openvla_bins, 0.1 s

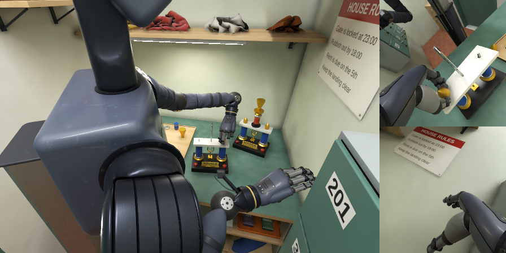R 298 174 571, 82 32 48, 51 -79 -35, 96, tips 15 -12 123, 21 106 124, 4 106 125, -13 107 122, -28 104 102. L 178 71 1037, 1 84 55, 38 -51 77, 18, tips 16 -31 124, 23 -63 125, 7 -64 125, -10 -43 56, -22 -42 51. Base. Camera 1602, -1 -83 -55

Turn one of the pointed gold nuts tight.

128 128 128 128 128 128 255 128 128 128 128 128 128 128 128 128 128 128 128 128 128 128 128 128 128 128 119 122 11 130 131 129 128 128 128 128 127 129 128 128 128 128 128 128 128 128 128
